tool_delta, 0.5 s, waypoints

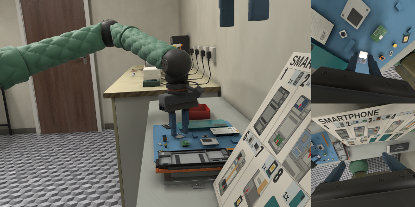R 114 -29 382, 0 100 0, 4 0 -100, 110. L 58 272 818, 0 100 0, -90 0 -44, 30. Camera 1147, -1 22 98, 100 6 0

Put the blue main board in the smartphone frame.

R500500500500500500500 L500501508500500500497
